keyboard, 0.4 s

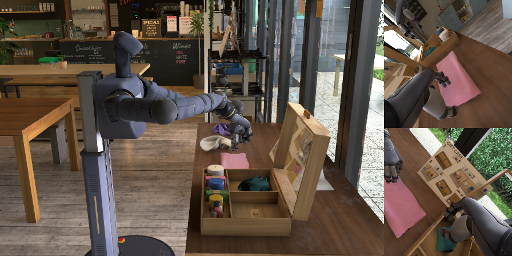R 199 548 1564, 1 100 0, 96 -1 29, 26, tips 15 26 124, 24 68 125, 6 67 125, -10 40 66, -22 40 60. L 208 685 1865, -1 100 -9, 5 9 99, 56, tips 15 -11 124, 24 -82 125, 6 -83 125, -10 -40 66, -22 -40 59. Base. Camera 743, 0 30 95, 100 2 0

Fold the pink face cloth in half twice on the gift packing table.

R> x1 L> d1 f34 w1 k1 x1
